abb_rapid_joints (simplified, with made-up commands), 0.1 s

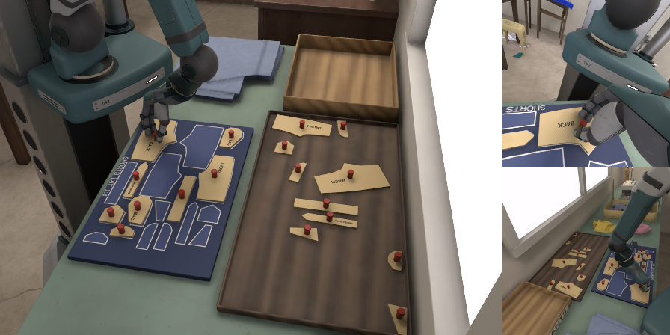R joints -13 19 138 60 -154, 263 18 35, 2 -27 -96, -99 14 -6, 19, tips 15 30 124, 24 64 126, 6 63 125. Torso joints 556. Base. Camera 1023 -493 738, -50 55 -67, 74 67 0
MoveAbsJ [-13.0,18.8,137.7,59.8,-153.6], v10, fine, tool0;
g_MoveTo 19.1;
Set_thumb [15.1,29.7,124.5];
Set_index [23.7,64.3,125.5];
Set_middle [6.2,63.4,124.7];
Set_torso [555.8];
Set_base [0.0,0.0,0.0];

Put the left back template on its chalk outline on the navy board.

MoveAbsJ [-13.0,18.5,137.7,60.2,-153.6], v20, fine, tool0;
g_MoveTo 19.2;
Set_thumb [15.1,29.9,124.5];
Set_index [23.7,64.6,125.5];
Set_middle [6.2,63.9,125.0];
Set_base [0.2,0.0,0.0];
